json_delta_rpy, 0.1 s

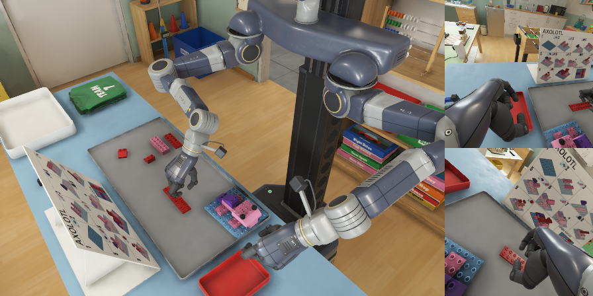R 510 -12 843, 0 0 -100, 100 7 0, 11, tips 17 29 107, 17 66 108, 6 44 74, -10 40 66, -21 39 60. L 513 304 950, -4 -68 -73, -99 -5 10, 15, tips 17 -26 107, 17 -67 108, 6 -44 74, -10 -40 66, -22 -39 59. Base. Camera 831 625 1649, -45 -60 -67, -78 63 -4

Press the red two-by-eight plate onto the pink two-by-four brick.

{"right": {"position": {"x": 4.5, "y": -11.4, "z": -4.3}, "rotation": {"roll": -0.3, "pitch": 0.3, "yaw": -1.8}}, "left": {"grip": 0.16}}
